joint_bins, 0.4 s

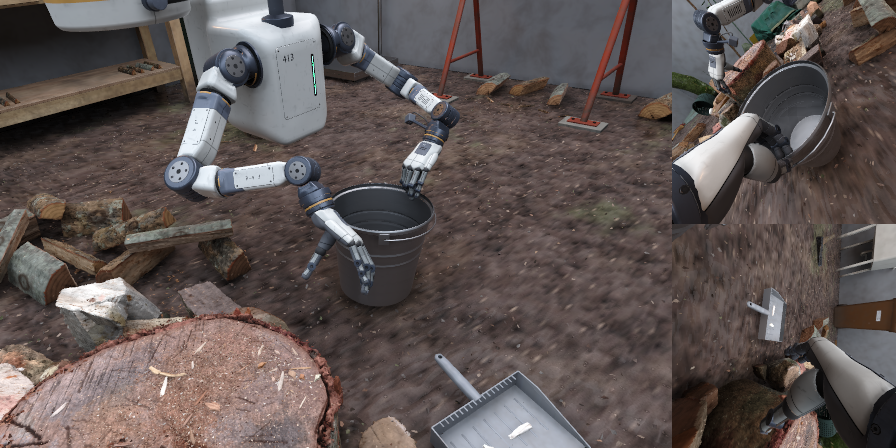R joints 21 47 -28 107 22 -71 -11, 484 -298 299, 18 -56 -81, 84 51 -17, 96, tips 15 -12 123, 21 106 124, 4 106 125, -13 107 122, -28 104 102. L joints 19 53 -35 101 94 -67 -69, 347 154 254, 0 -11 -99, 0 99 -11, 0, tips 13 -39 124, 22 -53 121, 7 -55 119, -12 -85 122, -27 -87 109. Torso joints 21. Camera 955 -737 849, -60 58 -55, 72 69 -7

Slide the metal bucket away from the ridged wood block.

128 128 128 128 128 128 128 255 128 128 128 128 128 128 128 128 128 128 128 128 128 128 128 118 146 143 109 153 118 94 0 131 118 122 128 128 128 128 128 128 128 128 128 128 128 128 128
